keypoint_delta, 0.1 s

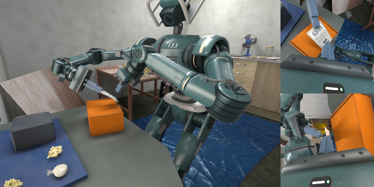R -176 202 670, 87 45 -21, -48 86 -17, 0. L -91 197 666, -52 74 42, 63 0 78, 0. Base. Camera 358, 0 31 95, 100 -1 0

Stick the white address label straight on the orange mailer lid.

R498503499498504499502496501 L498503500503500503497500497 B500500500
